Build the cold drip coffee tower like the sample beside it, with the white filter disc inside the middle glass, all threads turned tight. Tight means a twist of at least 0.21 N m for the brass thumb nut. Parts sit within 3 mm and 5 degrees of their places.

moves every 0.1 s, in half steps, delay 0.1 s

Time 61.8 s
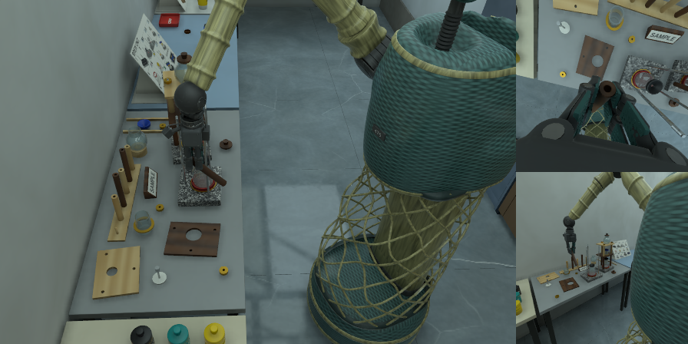C544 R456729497498600500499500600019e510588565

R510494501e497502516
hold
hold
hold
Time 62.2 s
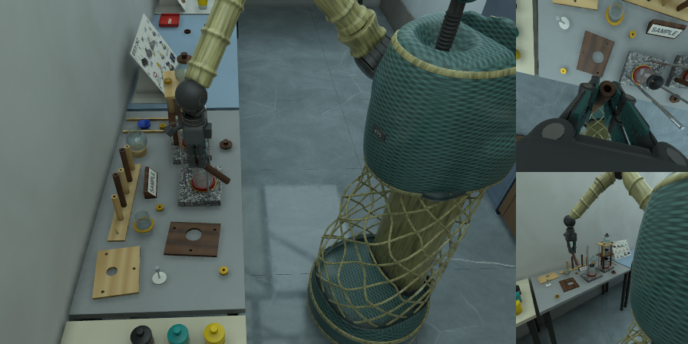C544 R457728497500600500500500600019e510588567

hold
R498476506501510504500
R495448513501520509500
R495418520504534514500
R494404523506544519500e591430474
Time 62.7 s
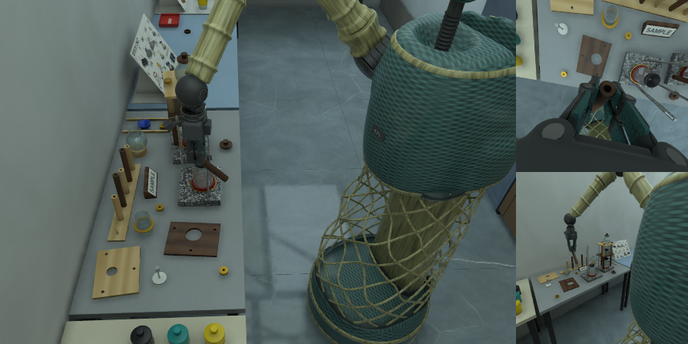C544 R456721499496600500510500599019e519580566

R492400525507550522500
R492406529510550520500
R490412530513550519500
R490416530514550520500e589464431
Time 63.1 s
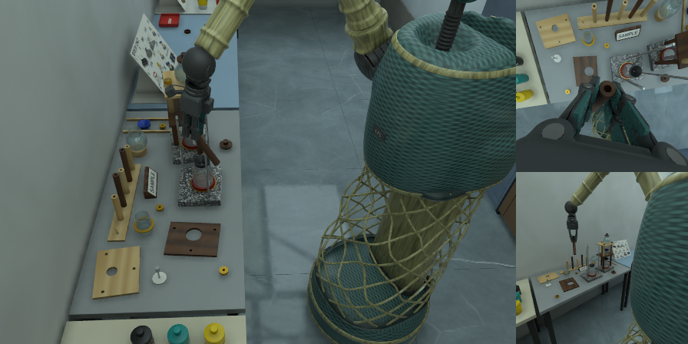C544 R454700506482598510545499589019e540567556

R488420534515550518500
R489426539516550516500
R486432542516548514500
R484436545520546511500
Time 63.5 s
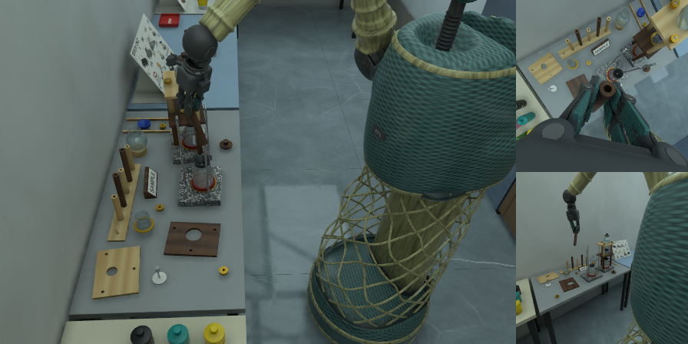C544 R451683514477593528575499566019e556563542

R480442552520546509500e522512436
R476452557520546509500e505518442
R472464562521546507500e486526447
R467478567521546505500e467534449
